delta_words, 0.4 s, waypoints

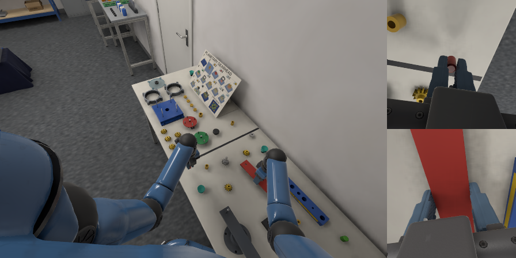R 345 872 362, 0 100 0, 82 0 57, 50. L -21 850 425, 1 100 0, -87 1 -49, 13. Base. Camera 908, 0 78 62, 100 0 0

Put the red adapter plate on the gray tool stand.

R left 49 up 83 near 85 cw 2 close 13 L right 26 up 95 near 109 tipaway 3 ccw 9 tipright 4 close 7 B500500500
